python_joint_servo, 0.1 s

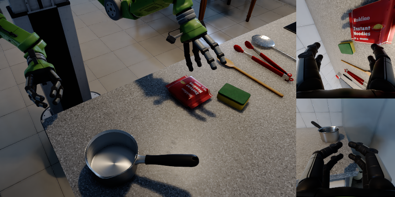R joints -18 -60 71 81 107 32 -32, 541 -161 85, 98 -13 -18, -13 -99 2, 13, tips 18 -15 146, 18 14 147, -18 15 147, -18 -14 147. L joints 12 14 44 65 33 -99 12, 710 317 123, 64 8 -76, -76 16 -63, 126, tips 18 72 147, 18 -72 147, -18 -72 147, -18 72 147. Torso joints 725. Camera 1123 -189 601, -58 39 -72, 56 83 1
right.servo_j([-0.311, -1.054, 1.232, 1.416, 1.860, 0.561, -0.557])
right.gripper.move(0.013)
right.move_thumb(0.018, -0.015, 0.146)
right.move_index(0.018, 0.014, 0.147)
right.move_middle(-0.018, 0.015, 0.147)
right.move_ring(-0.018, -0.014, 0.147)
left.servo_j([0.207, 0.241, 0.766, 1.143, 0.584, -1.734, 0.207])
left.gripper.move(0.126)
left.move_thumb(0.018, 0.072, 0.147)
left.move_index(0.018, -0.072, 0.147)
left.move_middle(-0.018, -0.072, 0.147)
left.move_ring(-0.018, 0.072, 0.147)
torso.move(0.725)

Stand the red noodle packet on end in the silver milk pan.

right.servo_j([-0.311, -1.078, 1.271, 1.398, 1.855, 0.559, -0.550])
left.servo_j([0.199, 0.191, 0.748, 1.240, 0.602, -1.754, -0.102])
torso.move(0.721)
